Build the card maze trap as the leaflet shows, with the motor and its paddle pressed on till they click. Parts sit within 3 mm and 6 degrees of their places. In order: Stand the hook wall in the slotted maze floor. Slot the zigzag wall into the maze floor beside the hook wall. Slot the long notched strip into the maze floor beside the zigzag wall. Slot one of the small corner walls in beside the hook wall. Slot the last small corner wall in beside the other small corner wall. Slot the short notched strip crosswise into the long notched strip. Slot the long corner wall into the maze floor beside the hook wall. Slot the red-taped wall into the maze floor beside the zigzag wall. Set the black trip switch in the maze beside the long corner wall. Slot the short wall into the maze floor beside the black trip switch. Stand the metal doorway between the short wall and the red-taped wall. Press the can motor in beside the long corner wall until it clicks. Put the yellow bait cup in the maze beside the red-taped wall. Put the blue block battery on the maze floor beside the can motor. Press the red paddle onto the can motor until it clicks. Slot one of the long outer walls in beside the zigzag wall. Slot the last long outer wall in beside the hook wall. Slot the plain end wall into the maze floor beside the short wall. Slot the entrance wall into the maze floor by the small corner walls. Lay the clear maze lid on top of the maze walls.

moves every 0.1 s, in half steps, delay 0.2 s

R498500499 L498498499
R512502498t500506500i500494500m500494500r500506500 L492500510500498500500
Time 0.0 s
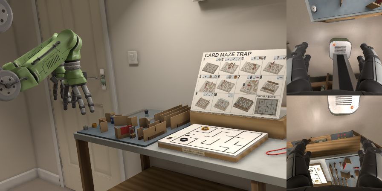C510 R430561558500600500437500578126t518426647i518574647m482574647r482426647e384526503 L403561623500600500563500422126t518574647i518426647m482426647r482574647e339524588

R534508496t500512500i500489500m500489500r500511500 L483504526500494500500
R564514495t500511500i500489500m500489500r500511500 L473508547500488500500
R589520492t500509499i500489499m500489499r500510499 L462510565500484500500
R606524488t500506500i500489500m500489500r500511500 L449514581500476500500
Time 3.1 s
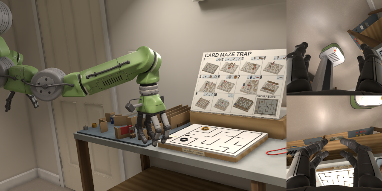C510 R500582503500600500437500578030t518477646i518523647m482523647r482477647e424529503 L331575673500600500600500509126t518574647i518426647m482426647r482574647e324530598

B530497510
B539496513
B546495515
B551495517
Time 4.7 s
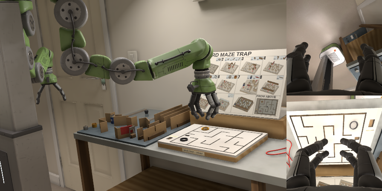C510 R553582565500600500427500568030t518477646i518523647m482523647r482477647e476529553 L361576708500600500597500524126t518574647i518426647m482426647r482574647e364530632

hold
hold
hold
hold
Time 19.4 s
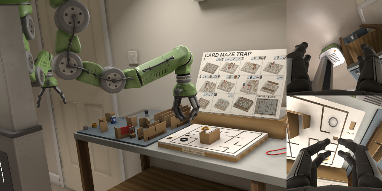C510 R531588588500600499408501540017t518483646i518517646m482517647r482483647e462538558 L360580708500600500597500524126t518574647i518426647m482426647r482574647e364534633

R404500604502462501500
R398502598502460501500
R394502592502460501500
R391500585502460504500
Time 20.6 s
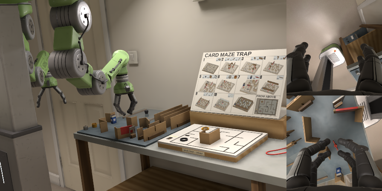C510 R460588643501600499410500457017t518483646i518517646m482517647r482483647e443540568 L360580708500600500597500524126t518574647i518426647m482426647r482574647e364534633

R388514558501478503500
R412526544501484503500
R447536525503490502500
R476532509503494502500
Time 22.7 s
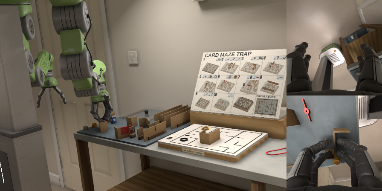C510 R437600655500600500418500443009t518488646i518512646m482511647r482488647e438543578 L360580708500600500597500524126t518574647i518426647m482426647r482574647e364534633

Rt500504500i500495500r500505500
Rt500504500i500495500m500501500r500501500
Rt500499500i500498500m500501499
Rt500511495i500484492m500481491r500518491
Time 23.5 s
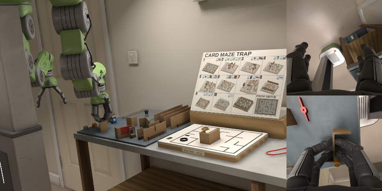C510 R437600655500600500418500443000t519493645i518506645m482505646r482492646e438544578 L360580708500600500597500524126t518574647i518426647m482426647r482574647e364534633

R500486496t500528482
R500466496
R501440498
R505422496
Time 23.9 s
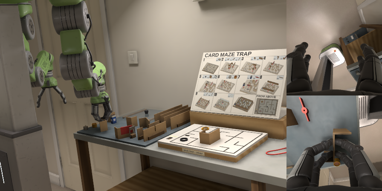C510 R437596654500600500418500443000t519493645i518506645m482505646r482492646e438543577 L360580708500600500597500524126t518574647i518426647m482426647r482574647e364534633

R530420480500506500500
R560432460500514500500
R587456444500520500500
R605482433498526499500
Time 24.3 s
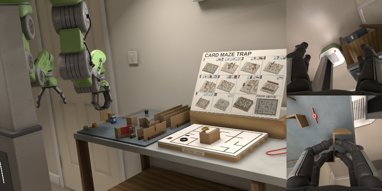C510 R443582651500600501415500447000t519493645i518506645m482505646r482492646e439538575 L360581708500600500597500524126t518574647i518426647m482426647r482574647e364534633

R612498428497530501500
R615500428498534499500
R614500429498536499500
R612500428498538499500
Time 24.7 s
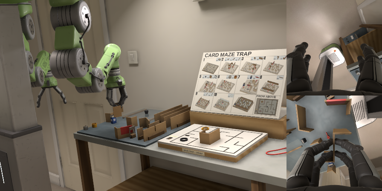C510 R469580635499600501405500469000t519493645i518506645m482505646r482492646e444538566 L360580708500600500597500524126t518574647i518426647m482426647r482574647e364534633

R612500428498540499500
R613502427497542498500
R615502428497542498500
R615500428498542499500
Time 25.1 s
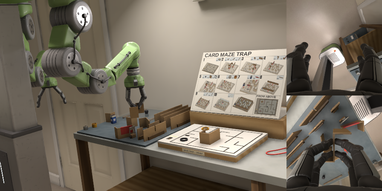C510 R489580623499600501400499493000t519493645i518506645m482505646r482492646e448538561 L360580708500600500597500524126t518574647i518426647m482426647r482574647e364534633

R613500427498542499500e538494501
R613500427499542497500e545492503
R613500427499542497500e551492504
R613500427499542497500
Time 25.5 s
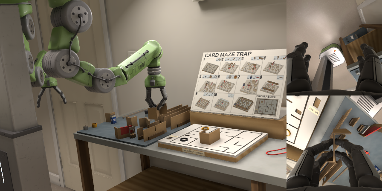C510 R516580607499600501404499527000t519493645i518506645m482505646r482492646e455537561 L360580708500600500597500524126t518574647i518426647m482426647r482574647e364534633

R613500427498540499500
R615500428498536499500
R614498429499534497500
R612500428499532497500
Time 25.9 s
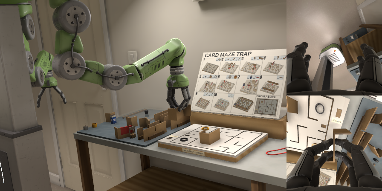C510 R537580594498600500413498549000t519493645i518506645m482505646r482492646e470535562 L360580708500600500597500524126t518574647i518426647m482426647r482574647e364534633

R610508429499528497500
R601520433499522497500
R564544456499514497500
R528562479
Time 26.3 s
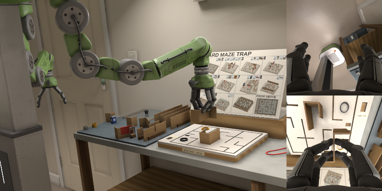C510 R559582580498600500424499565000t519493645i518506645m482505646r482492646e487531560 L360580708500600500597500524126t518574647i518426647m482426647r482574647e364534633

R503558495500502496500
R498540499500502496500
R497520498
R498506499
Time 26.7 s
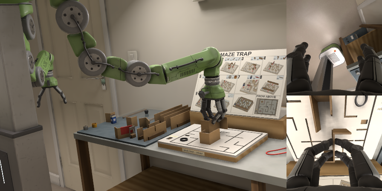C510 R563594578499600500426499568000t519493645i518506645m482505646r482492646e488534559 L360580708500600500597500524126t518574647i518426647m482426647r482574647e364534632

hold
hold
hold
hold
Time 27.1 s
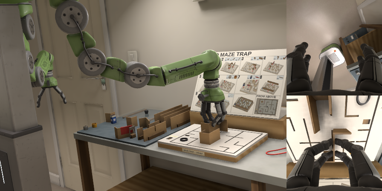C510 R563595578500600500426500568000t519493645i518506645m482505646r482492646e488535559 L360580708500600500597500524126t518574647i518426647m482426647r482574647e364534633

hold
hold
R496498500
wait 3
R500498500
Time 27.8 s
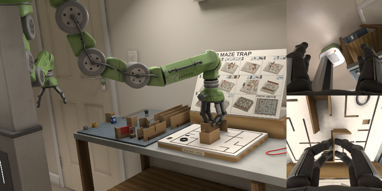C510 R563595578500600500426500568000t519493645i518506645m482505646r482492646e488535559 L360580708500600500597500524126t518574647i518426647m482426647r482574647e364534633

R504500500500498500500
R507500500
R510502499500496500500
R508502498
R503502499
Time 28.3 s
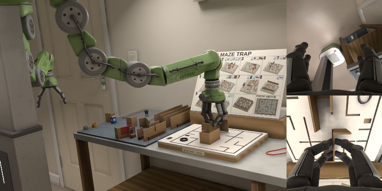C510 R564595578500600500425500566000t519493645i518506645m482505646r482492646e489534560 L360580708500600500597500524126t518574647i518426647m482426647r482574647e364534633

R498504499
R497504498
R498504499
R498506499
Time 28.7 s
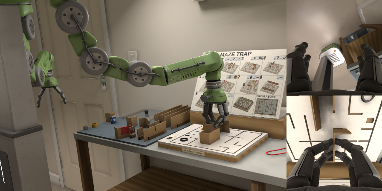C510 R565596578500600500425500566000t519493645i518506645m482505646r482492646e490534560 L360580708500600500597500524126t518574647i518426647m482426647r482574647e364534633

R498506499
R498506499
R498506499
R498504499
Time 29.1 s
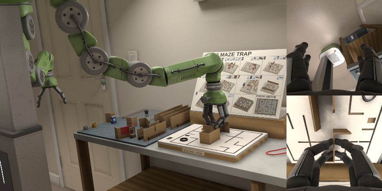C510 R565598578500600500425500566000t519493645i518506645m482505646r482492646e490535560 L360580708500600500597500524126t518574647i518426647m482426647r482574647e364534633

R498502499
hold
hold
R495504497499500502500
R492504493497500505500
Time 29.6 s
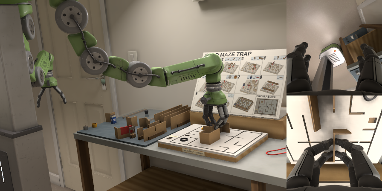C510 R565598578500600500425500566000t519493645i518506645m482505646r482492646e490535560 L360580708500600500597500524126t518574647i518426647m482426647r482574647e364534633

R488504489494500506500
R484506484494500506500
R478506478
R475504476t500527482m500460469r500541470
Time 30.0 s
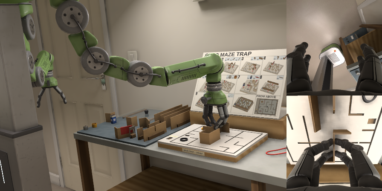C510 R565598577498600498425500566000t518493645i518506645m482505646r482492646e490534560 L360580708500600500597500524126t518574647i518426647m482426647r482574647e364534633

R474506473
R474506473
R474506473
R476506477
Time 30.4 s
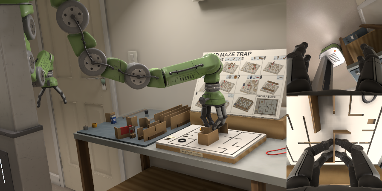C510 R562598574498600498425500566000t518493645i518506645m482505645r482492646e487536558 L360580708500600500597500524126t518574647i518426647m482426647r482574647e364534632

hold
hold
R496504495499500502500
R498504496500500500500
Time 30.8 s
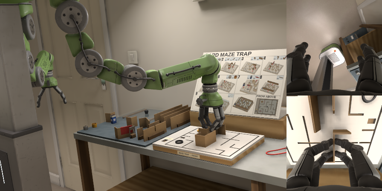C510 R559598572498600498425500566000t518493645i518506645m482505645r482492646e485537557 L360580708500600500597500524126t518574647i518426647m482426647r482574647e364534632

R498502499504500498500
R500502500504500498500
hold
hold
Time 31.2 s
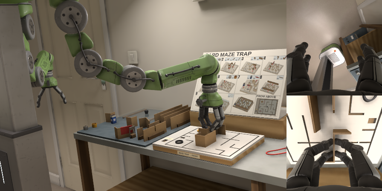C510 R560598572500600500425500566000t518493645i518506645m482505645r482492646e484538556 L360580708500600500597500523126t518574647i518426647m482426647r482574647e364534632

hold
Rt500515492i500478487m500477487r500523487
Rt500501500i500499500m500499500r500501500
Rt500499500i500501500m500501500r500499500
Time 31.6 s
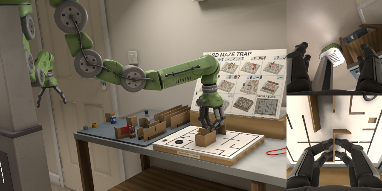C510 R560598572500600500425500566000t519492645i518507646m482506646r482492646e485538556 L360580708500600500597500523126t518574647i518426647m482426647r482574647e364534633

Rt500499500i500501500m500501500r500499500
Rt500498499i500501499m500501499r500499499
Rt500498500i500502500m500502500r500498500
Rt500493500i500507500m500508500r500494500
Rt500493501i500508501m500509501r500493501
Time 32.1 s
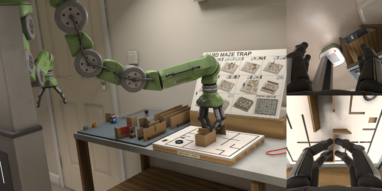C510 R560599572499600500425499566004t519490645i518509646m482508646r482489646e485538557 L360580708500600500597500524126t518574647i518426647m482426647r482574647e364534633

Rt500496501i500506501m500507501r500495501
Rr500498500
Rm500501500
hold
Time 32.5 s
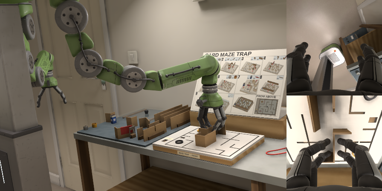C510 R560599572499600500425499566016t519484646i518516647m482517647r482484647e485538557 L360580708500600500597500524126t518574647i518426647m482426647r482574647e364534633

R498486499t500499500
R498460499
R476448509
R438452527500502500500
R403468541
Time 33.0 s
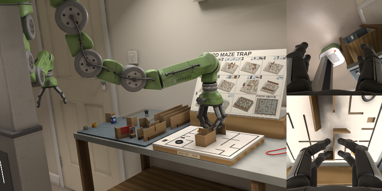C510 R559592573500600500425500566017t519483647i518516647m482517647r482484646e483537557 L360580708500600500597500524126t518574647i518426647m482426647r482574647e364534633

R383484551e411516502 Le499502502
R376496556501500503500
R376500556501502503500
R383502551
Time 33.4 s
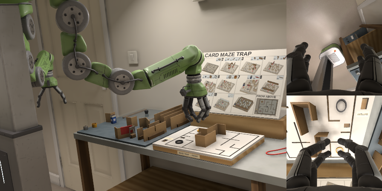C510 R540588581501600500425500567017t519483647i518516647m482517647r482484646e465541557 L360580708500600500597500524126t518574647i518426647m482426647r482574647e364535633

R395502546
R412502537
R428502530502500504500
R442504524
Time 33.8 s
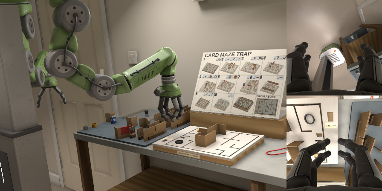C510 R517588592501600500426500567017t519483647i518516647m482517647r482484646e450544554 L360580708500600500597500524126t518574647i518426647m482426647r482574647e364535633

R449506521
R452510519501502503500
R456514516
R464520514
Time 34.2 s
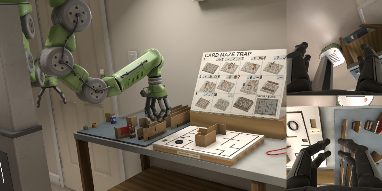C510 R503589598500600501426499568017t519483647i518516647m482517647r482484646e444545552 L360580708500600500597500524126t518574647i518426647m482426647r482574647e364535633

R474530508
R486528504
R495516501
hold
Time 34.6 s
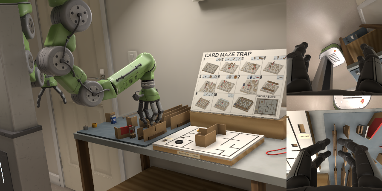C510 R498595600499600501427498568017t519483647i518516647m482517647r482484646e441548550 L360580708500600500597500524126t518574647i518426647m482426647r482574647e364535633

hold
hold
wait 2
R502500497
hold
